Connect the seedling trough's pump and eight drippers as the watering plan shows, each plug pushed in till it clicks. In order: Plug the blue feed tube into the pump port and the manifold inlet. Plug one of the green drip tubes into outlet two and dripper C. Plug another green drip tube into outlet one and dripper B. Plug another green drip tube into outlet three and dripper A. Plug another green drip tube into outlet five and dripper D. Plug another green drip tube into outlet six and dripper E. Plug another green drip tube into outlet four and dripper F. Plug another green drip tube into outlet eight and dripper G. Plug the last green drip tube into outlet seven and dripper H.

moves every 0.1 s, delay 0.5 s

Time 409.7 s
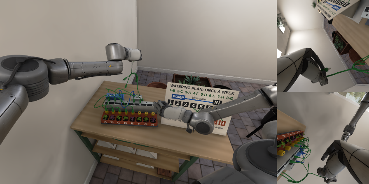C542 R527616363465521591407477470015t515529634i516573636m507547580r489543571e628549319 L490585434488551585401500486000t518460622i519439623m507451568r489454560e420544318 E481542

L489522499t503472483
L489522499t503472483
L490522498t503472483
L492521498t502475486i504520489
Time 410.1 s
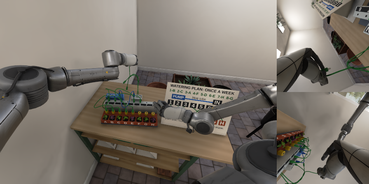C542 R527616363465521591407477470015t515529634i516573636m507547580r489543571e629549319 L484593434488551585401500486000t518460622i519439623m507451568r489454560e416551317 E481542

L493517498t502480489i503515493m500500499r500499499
L496510498t501484491i502512495
Lt502481490i502515493
L499499498t502478488i502518490r500500501
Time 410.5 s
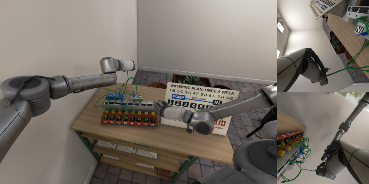C542 R527616363465521591407477470015t515529634i516573636m507547580r489543571e629549319 L479603435488551585401500486000t518460622i519439623m507451568r489454560e415559316 E481542

Lt502475486i503521487m500500501
Lt503473484i504524485
Lt503472483i505524485
Lt503471483
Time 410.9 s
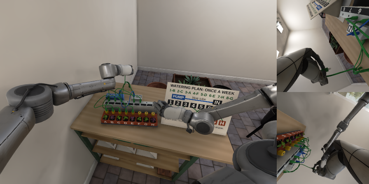C542 R527616363465521591407477470015t515529634i516573636m507547580r489543571e629549319 L477610435488551585401500486000t518460622i521439624m507451567r489453559e415565315 E481542

L498499497t503471483
Lt503471483
Lt503471483
Lt503472483
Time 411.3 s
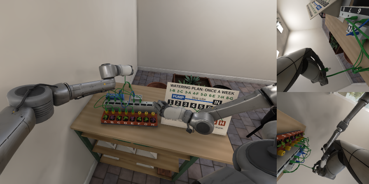C542 R527616363465521591407477470015t515529634i516573636m507547580r489543571e629549319 L476611435488551585401500486000t518460621i520439623m507451567r489453560e415565315 E481542

Lt503472483
Lt503472483
Lt503472483
L499498498t503472483
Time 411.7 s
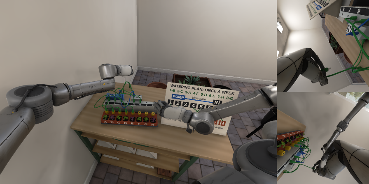C542 R527616363465521591407477470015t515529634i516573636m507547580r489543571e629549319 L476611435488551585401500486000t518460622i519439623m507451568r489453560e414565315 E481542

Lt503472483e504505501
Lt503472483e504511500
Lt503472483e504514498
L500496498t503472483
